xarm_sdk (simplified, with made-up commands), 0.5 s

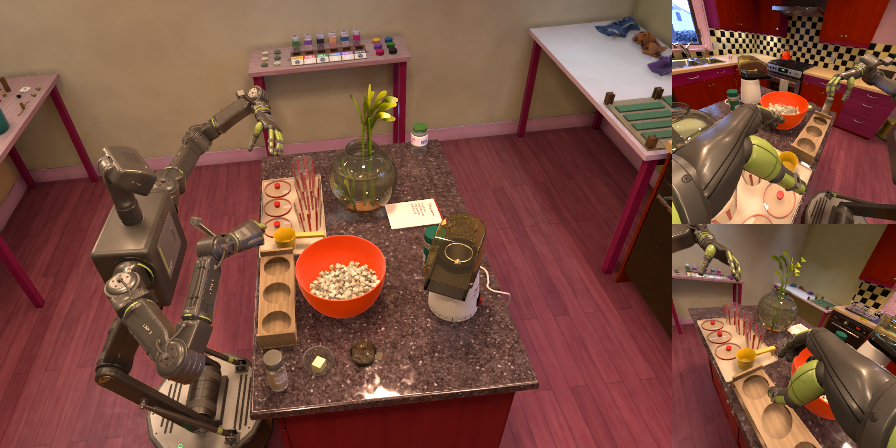R 356 -23 1199, -6 50 -86, 75 59 29, 48, tips 15 15 125, 24 77 125, 6 79 125, -10 40 66, -21 39 59. L 363 386 1248, -32 -66 -68, -79 58 -20, 96, tips 15 9 124, 22 -103 125, 4 -104 126, -13 -103 121, -28 -102 104. Base. Camera 671 -1177 2267, -3 75 -66, 100 -2 -7
right.set_servo_cartesian([355.6, -22.6, 1199.0, 161.2, -24.6, 136.5])
right.set_gripper_position(426)
right.move_thumb(14.9, 15.1, 124.6)
right.move_index(24.0, 77.4, 125.4)
right.move_middle(6.2, 79.0, 125.2)
right.move_ring(-10.3, 40.4, 65.7)
right.move_little(-21.3, 39.0, 59.4)
left.set_servo_cartesian([363.1, 385.6, 1248.0, -163.4, -44.7, -138.5])
left.set_gripper_position(850)
left.move_thumb(14.8, 9.2, 123.9)
left.move_index(21.5, -102.8, 125.2)
left.move_middle(4.4, -103.6, 125.5)
left.move_ring(-12.7, -103.3, 121.3)
left.move_little(-27.5, -101.5, 103.8)
base.move(0.0, 0.0, 0.0)

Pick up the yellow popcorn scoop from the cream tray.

right.set_servo_cartesian([324.4, 82.9, 1169.5, 158.9, -11.8, 135.2])
right.set_gripper_position(378)
right.move_thumb(15.0, 17.9, 124.2)
right.move_index(23.5, 74.7, 124.8)
right.move_middle(6.1, 76.0, 125.3)
right.move_ring(-10.4, 40.4, 65.7)
right.move_little(-21.2, 39.0, 59.6)
left.set_servo_cartesian([362.9, 386.5, 1247.8, -163.4, -44.7, -138.5])
left.move_thumb(15.3, 8.6, 124.1)
left.move_index(21.4, -102.7, 125.2)
left.move_middle(4.4, -103.8, 125.5)
left.move_ring(-12.6, -103.5, 121.3)
left.move_little(-27.9, -102.0, 103.8)
base.move(0.0, 0.1, 0.0)
